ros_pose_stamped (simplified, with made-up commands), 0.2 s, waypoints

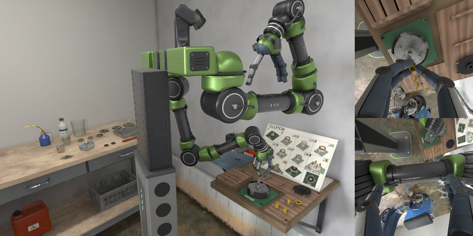R 261 -219 1487, 0 0 -100, 100 0 0, 126, tips 0 -75 146, 12 74 147, -12 74 147. L 456 -34 965, -1 0 -100, 98 -18 -1, 3, tips 0 11 146, 12 -8 146, -12 -10 147. Base. Camera -311 -839 1576, 34 90 -27, 93 -36 -4
right_pose: {position: {x: 0.2611, y: -0.2195, z: 1.4870}, orientation: {x: -0.707, y: -0.707, z: 0.001, w: 0.001}}
right_gripper: {position: 0.1261}
right_thumb: {thumb_x: 0.0000, thumb_y: -0.0749, thumb_z: 0.1456}
right_index: {index_x: 0.0115, index_y: 0.0736, index_z: 0.1467}
right_middle: {middle_x: -0.0115, middle_y: 0.0736, middle_z: 0.1467}
left_pose: {position: {x: 0.4564, y: -0.0336, z: 0.9650}, orientation: {x: -0.769, y: -0.639, z: 0.004, w: 0.002}}
left_gripper: {position: 0.0034}
left_thumb: {thumb_x: 0.0000, thumb_y: 0.0111, thumb_z: 0.1455}
left_index: {index_x: 0.0115, index_y: -0.0084, index_z: 0.1464}
left_middle: {middle_x: -0.0115, middle_y: -0.0104, middle_z: 0.1466}
base: {forward: 0.0000, left: 0.0000, turn_left: 0.000}

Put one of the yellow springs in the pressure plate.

right_pose: {position: {x: 0.2612, y: -0.2195, z: 1.4870}, orientation: {x: -0.707, y: -0.707, z: 0.001, w: 0.000}}
left_pose: {position: {x: 0.4639, y: 0.0078, z: 0.9394}, orientation: {x: -0.809, y: -0.588, z: 0.002, w: -0.001}}
left_gripper: {position: 0.0000}
left_thumb: {thumb_x: 0.0000, thumb_y: 0.0081, thumb_z: 0.1445}
left_index: {index_x: 0.0115, index_y: -0.0067, index_z: 0.1456}
left_middle: {middle_x: -0.0115, middle_y: -0.0079, middle_z: 0.1457}
base: {forward: 0.0001, left: -0.0001, turn_left: 0.000}
